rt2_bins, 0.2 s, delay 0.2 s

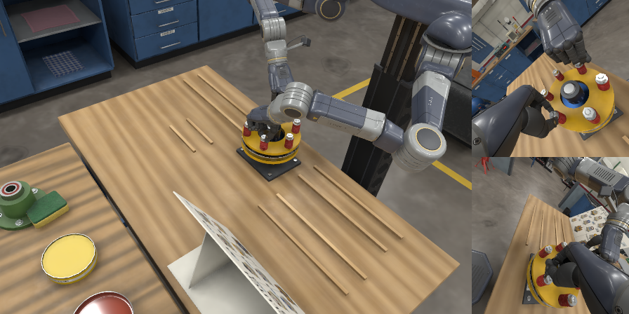R 371 -48 161, -1 2 -100, 27 96 1, 0, tips 29 64 111, 17 49 122, 6 45 62, -10 43 56, -22 42 51. L 504 34 158, 0 -1 -100, -1 100 -1, 2, tips 16 -37 124, 16 -62 125, 7 -45 62, -10 -43 56, -22 -42 51. Base. Camera 1052 694 896, -40 -59 -70, -85 53 4

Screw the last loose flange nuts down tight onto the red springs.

0 126 133 129 130 129 129 255 128 128 128 128 128 128 128 128 128 128 128 128 128 128 128 128 128 128 127 128 129 255 128 128 128 128 128 128 128 128 128 128 128 128 128 128 128 128 128 128
